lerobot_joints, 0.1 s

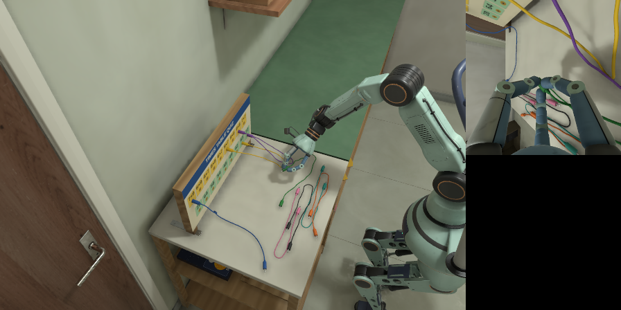R joints 15 28 106 -104 -54 -128, 531 45 90, 37 68 -63, -40 -50 -77, 9, tips 0 -15 147, 9 -1 142, -14 3 145. Torso joints 193. Base. Camera 259 963 1198, 33 -59 -73, -90 -43 -6
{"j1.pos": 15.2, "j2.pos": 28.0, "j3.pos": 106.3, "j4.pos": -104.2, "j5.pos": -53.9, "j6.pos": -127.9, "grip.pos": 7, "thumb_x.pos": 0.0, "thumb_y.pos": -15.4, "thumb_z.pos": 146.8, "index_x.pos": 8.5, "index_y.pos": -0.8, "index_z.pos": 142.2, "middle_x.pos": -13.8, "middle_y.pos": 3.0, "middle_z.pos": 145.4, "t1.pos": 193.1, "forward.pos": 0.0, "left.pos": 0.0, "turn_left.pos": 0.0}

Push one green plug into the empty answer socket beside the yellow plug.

{"j1.pos": 14.2, "j2.pos": 24.5, "j3.pos": 109.9, "j4.pos": -97.9, "j5.pos": -49.0, "j6.pos": -124.7, "grip.pos": 0, "thumb_x.pos": 0.0, "thumb_y.pos": -15.8, "thumb_z.pos": 146.7, "index_x.pos": -6.7, "index_y.pos": -2.3, "index_z.pos": 134.3, "middle_x.pos": 3.5, "middle_y.pos": -0.9, "middle_z.pos": 135.9, "t1.pos": 193.1, "forward.pos": 0.0, "left.pos": 0.0, "turn_left.pos": 0.0}
